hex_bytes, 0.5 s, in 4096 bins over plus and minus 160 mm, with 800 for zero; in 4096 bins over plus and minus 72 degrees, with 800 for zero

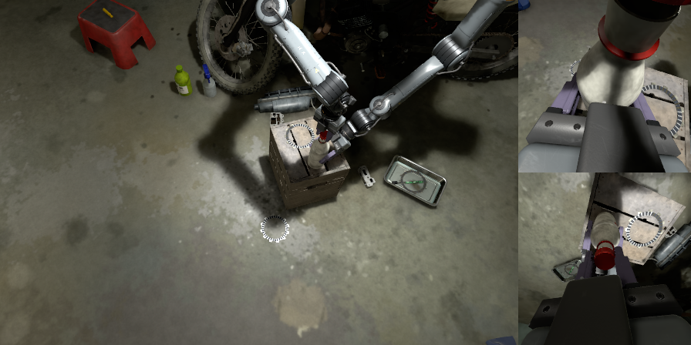R 233 1093 697, -1 100 0, -72 0 69, 33. L 230 1234 698, -74 58 -35, -42 0 91, 69. Base. Camera 1613, 0 90 45, 100 0 0

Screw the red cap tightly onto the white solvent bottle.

7F680386E800800800FFF8008008008008008005AC800800800
